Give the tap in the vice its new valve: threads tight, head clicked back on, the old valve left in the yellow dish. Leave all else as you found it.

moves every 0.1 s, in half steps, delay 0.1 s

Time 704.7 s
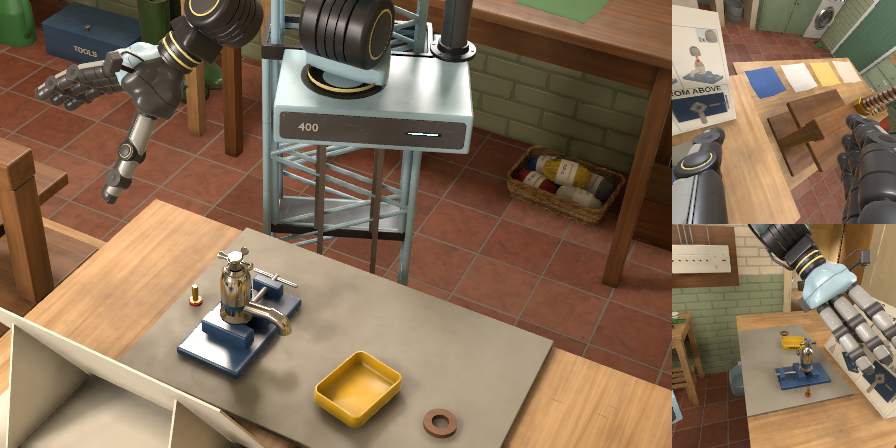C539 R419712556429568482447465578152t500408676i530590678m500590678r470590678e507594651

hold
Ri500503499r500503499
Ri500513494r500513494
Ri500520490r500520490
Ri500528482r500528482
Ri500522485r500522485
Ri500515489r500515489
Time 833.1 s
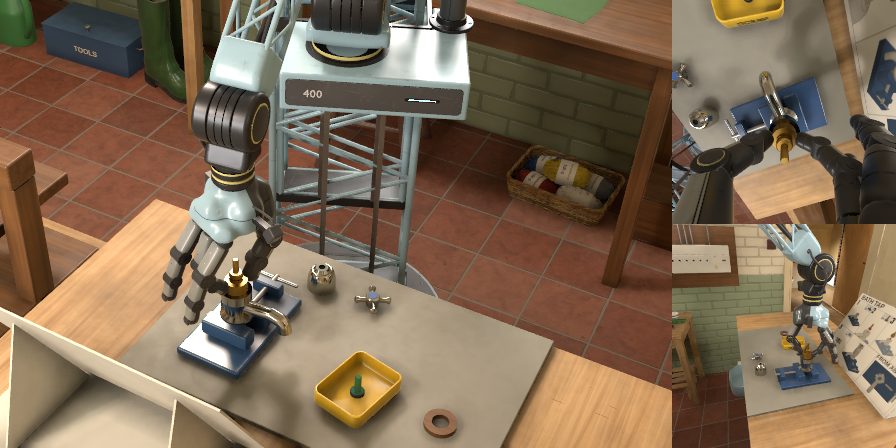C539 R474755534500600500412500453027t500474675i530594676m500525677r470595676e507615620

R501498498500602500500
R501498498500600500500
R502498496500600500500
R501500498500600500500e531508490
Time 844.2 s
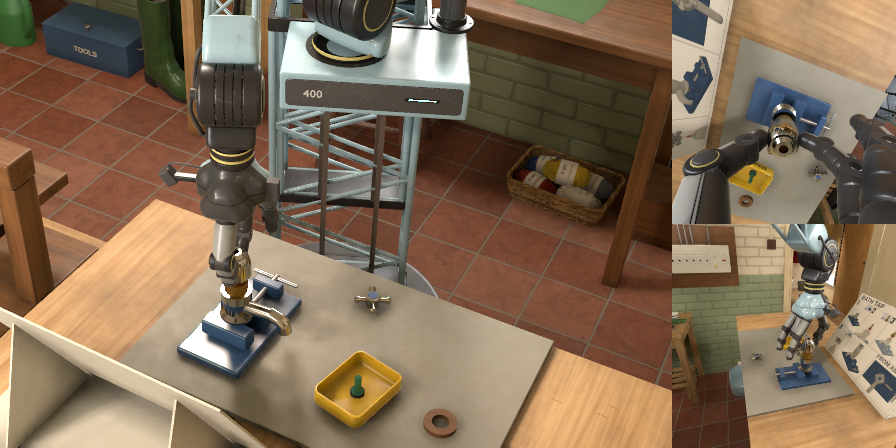C539 R474747534500600500518500598038t500468675i530594676m500529677r470595676e473616632

R500514500e488506497
R502514501e493506497
R500514500
R500514500
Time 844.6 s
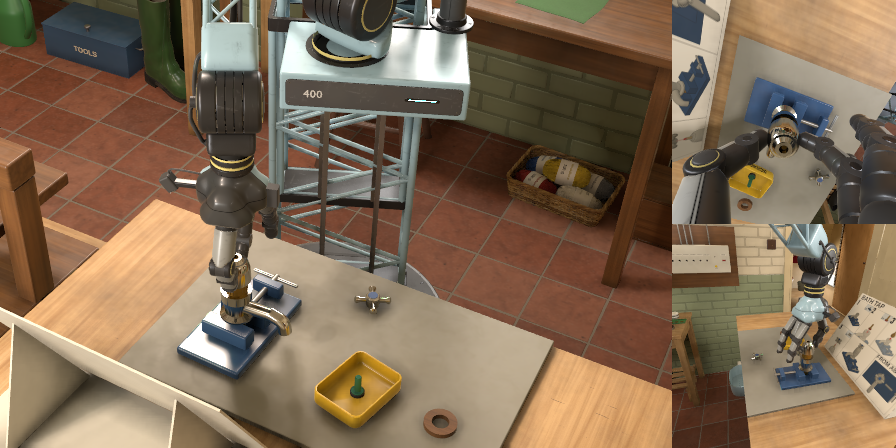C539 R474750534500600500518500598038t500468675i530594676m500529677r470595676e470617631

R500514500
R502514501
R499514502
R500510500500504500500
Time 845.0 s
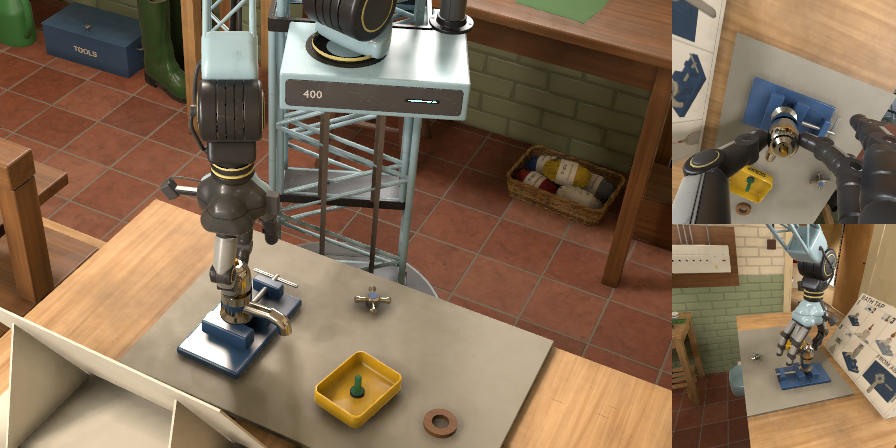C539 R474753534500600500518500598038t500468675i530594676m500529677r470595676e470619630

R500506500500526500500
R500502500500552500500
R500502500500576500500
R500502500500592500500
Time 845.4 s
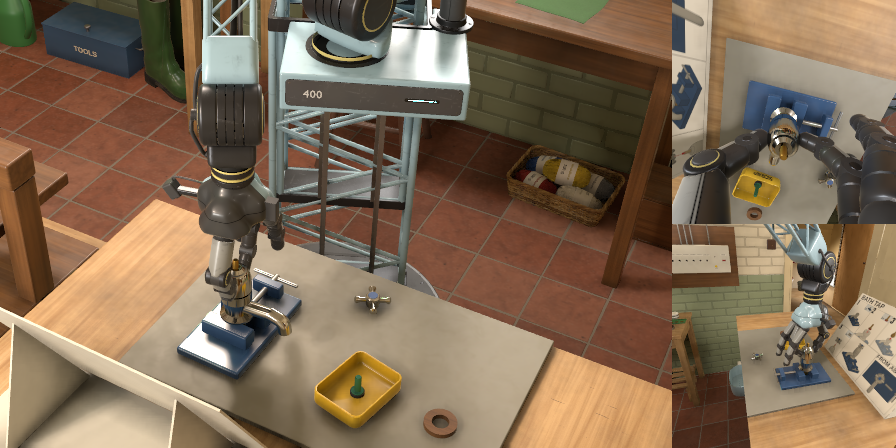C539 R474754534500600500534500594038t500468675i530594676m500529677r470595676e471618629

R500500500499600502500
R500500500499602502500
R500500500500602500500
R500500500500602500500
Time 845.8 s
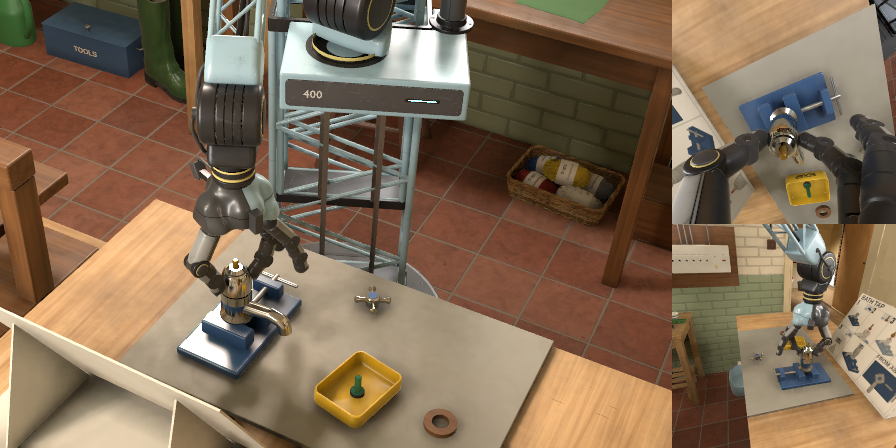C539 R474754534500600500585500553038t500468675i530594676m500529677r470595676e479616627

R500500500500602500500
R500500500500602500500
R500500500500602500500
R502500501500602500500
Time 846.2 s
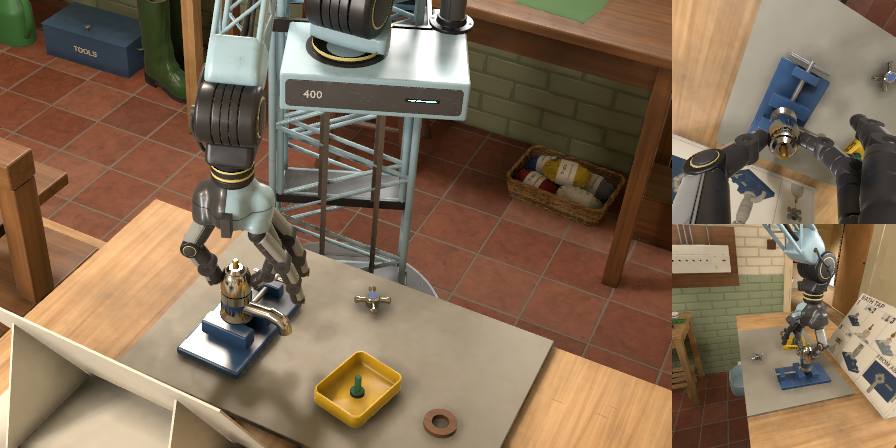C539 R474754534501600500599499484038t500468675i530594676m500529677r470595676e486615626

R502500501500602500500t500520494
R502500501500602500500
R502500501502600501500
R502500501502600501500
